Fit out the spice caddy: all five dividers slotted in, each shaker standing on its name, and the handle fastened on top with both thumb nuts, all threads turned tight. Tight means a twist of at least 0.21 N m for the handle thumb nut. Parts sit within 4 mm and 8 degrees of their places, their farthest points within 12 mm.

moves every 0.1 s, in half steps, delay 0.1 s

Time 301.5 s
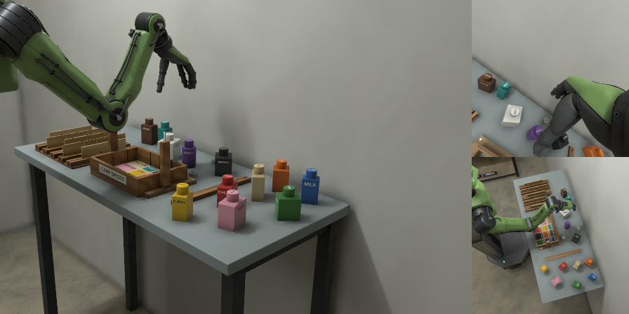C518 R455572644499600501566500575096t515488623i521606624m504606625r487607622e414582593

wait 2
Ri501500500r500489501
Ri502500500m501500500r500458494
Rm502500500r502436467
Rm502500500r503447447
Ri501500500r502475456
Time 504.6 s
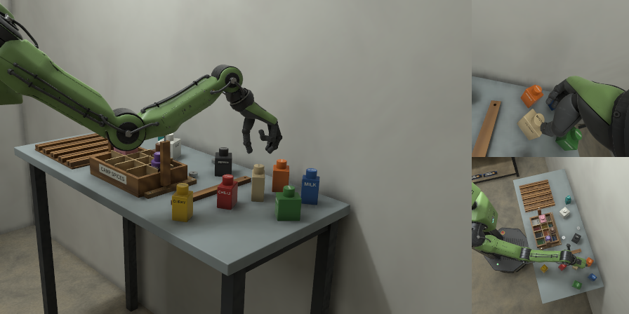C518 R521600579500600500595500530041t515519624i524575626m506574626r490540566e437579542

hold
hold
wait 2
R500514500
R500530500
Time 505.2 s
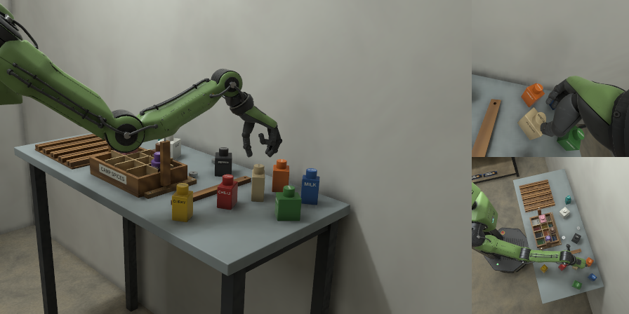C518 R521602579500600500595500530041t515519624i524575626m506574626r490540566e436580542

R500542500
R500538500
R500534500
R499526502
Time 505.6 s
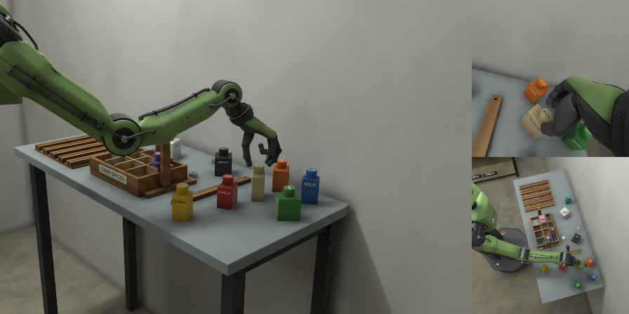C518 R521610579500600500595500530041t515519624i524575626m506574626r490540566e434582541

R499514502
hold
hold
Rt500504500i500495499m500495499
Rt500505500i500494499m500494499
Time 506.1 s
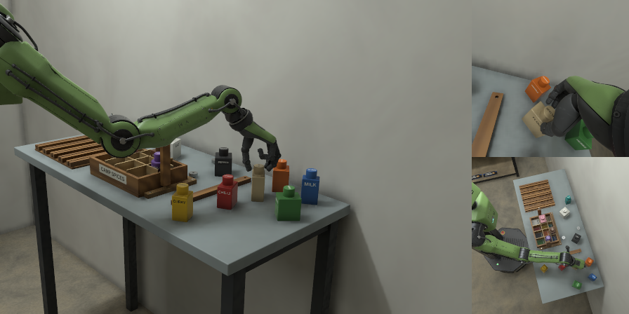C518 R521613579500600500595500530041t515519624i524575626m506574626r490540566e434583541

Ri500494500m500494500
Rt500504500i500496500m500495500
Rt500503500i500496500m500495500
Rt500503500i500495500m500495500
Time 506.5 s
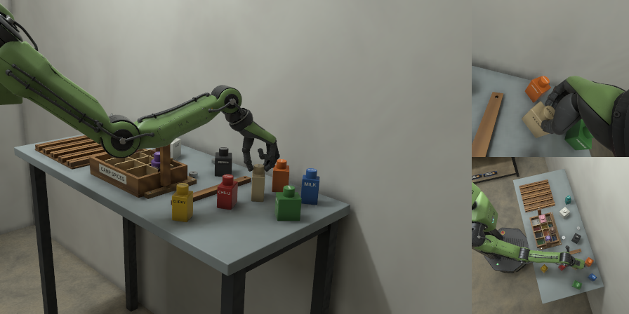C518 R521613579500600500595500530028t515524624i524568625m506567625r490540566e434583541

Rt500504500m500495500
R500500500t500499500i500496500m500501500
Rt501504500i499500500m500498499
Rt501508498i499498499m500496498r500500498
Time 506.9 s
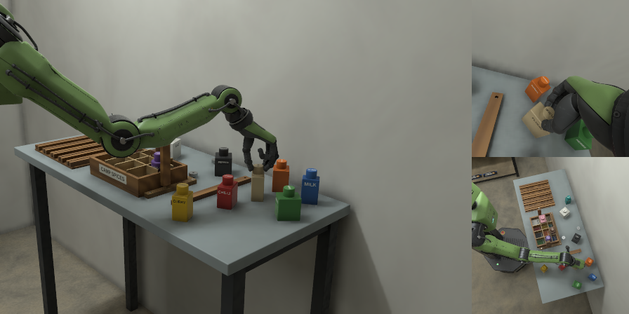C518 R521612579500600500595500530026t515524625i524564626m507565626r490540566e434583541

Rt501511498i499497499m500495498r500500497
Rt501508498i499497499
Rt500508498i499495499m499495498r500500497
Rr500500497
hold
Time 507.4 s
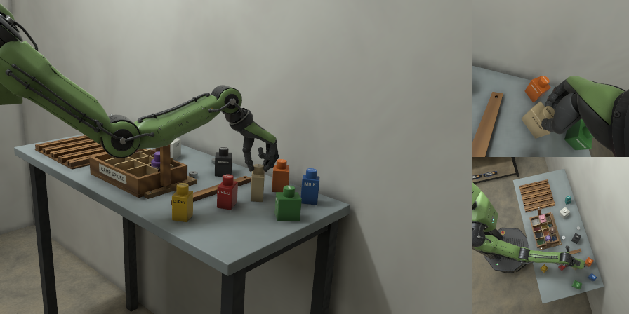C518 R521613579500600500595500530024t515526624i523565625m506564625r490540563e434583541

R500498500t501509498m500495499r500500497
R500486500
R499470502
R498452503t500509498r500501497
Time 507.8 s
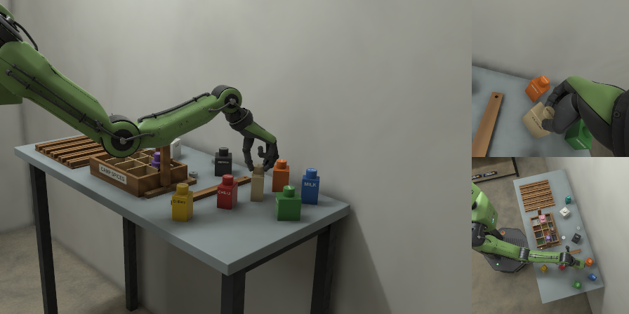C518 R521612579500600500595500530023t515526624i523565625m506564626r490540559e434583541

R492438507500498500500
R475428515500494500500t500510498m500495498
R458426524497488501500t500511498i500494499m500494498r500501499
R443430534497482501500t500512497i500494498r500502499
